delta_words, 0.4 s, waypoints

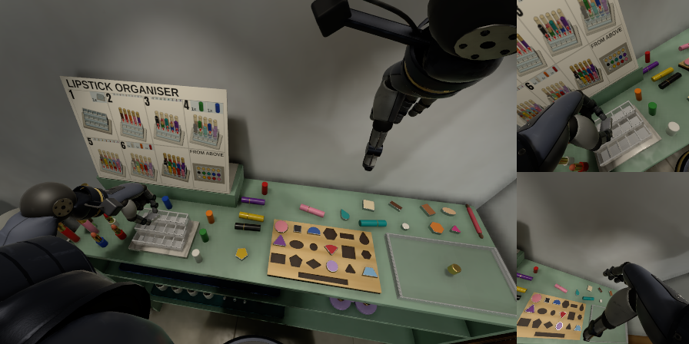R 173 228 272, 0 100 0, 41 0 91, 96, tips 15 -12 123, 21 106 124, 4 106 125, -13 107 122, -28 104 102. L -275 525 313, 21 98 -5, -23 0 -97, 8, tips 15 -32 124, 16 -65 125, 7 -44 66, -10 -42 58, -21 -41 53. Base. Camera 643, 0 75 66, 100 0 0

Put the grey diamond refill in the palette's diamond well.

R right 0 L right 149 down 7 away 3 cw 18 close 8t500495499i501506499m500500500r500500499l501501501 B500500500
